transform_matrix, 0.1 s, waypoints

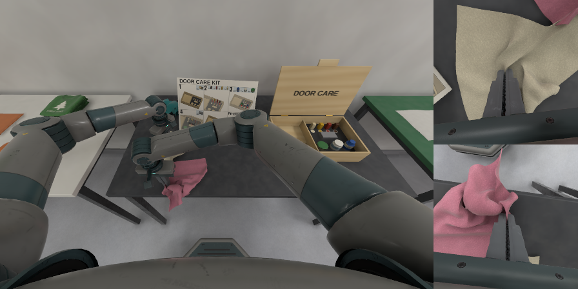R 417 226 33, 4 0 -100, 1 100 0, 2. L 651 256 14, -1 -1 -100, -90 44 0, 2. Base. Head 0 52. Camera 127 1 682, 62 0 -79, 0 -100 0
right matrix: -0.999 0.015 0.043 0.417 0.015 1.000 -0.001 0.226 -0.043 -0.001 -0.999 0.033; gripper: 0.002
left matrix: -0.440 -0.898 -0.008 0.651 -0.898 0.440 -0.007 0.256 0.009 0.004 -1.000 0.014; gripper: 0.002
base: 0.000 0.000 0.000
head: 0.000 0.906

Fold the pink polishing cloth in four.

right matrix: -1.000 -0.003 -0.016 0.399 -0.003 1.000 -0.004 0.229 0.016 -0.004 -1.000 0.033; gripper: 0.000
left matrix: -0.420 -0.908 0.002 0.655 -0.908 0.420 0.000 0.259 -0.001 -0.002 -1.000 -0.008; gripper: 0.000
head: 0.003 0.906
